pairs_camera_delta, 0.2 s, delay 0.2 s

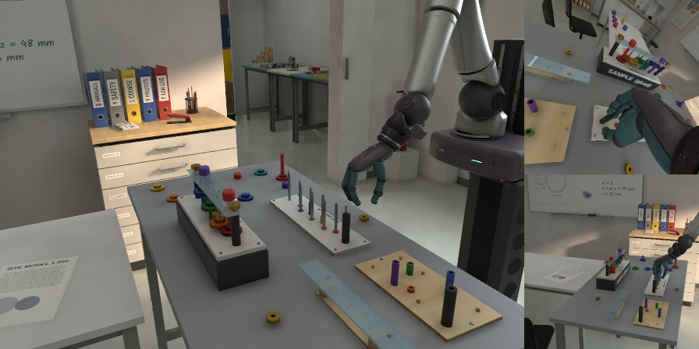R 248 59 987, 5 97 23, -100 6 -4, 25, tips 15 27 124, 21 67 125, 4 67 125, -13 68 122, -27 70 109. Base. Camera 532, -4 -94 -34

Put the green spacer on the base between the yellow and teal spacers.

position x=+41 y=+40 z=-58 rotation rx=+3.9 ry=+18.0 rz=+5.5 grip=-1 thumb thumb_x=+0 thumb_y=+0 thumb_z=+0 middle middle_x=+0 middle_y=+0 middle_z=+0 ring ring_x=+0 ring_y=+0 ring_z=+0 little little_x=+0 little_y=+0 little_z=+0 | base forward=+0 left=+0 turn_left=+0.0
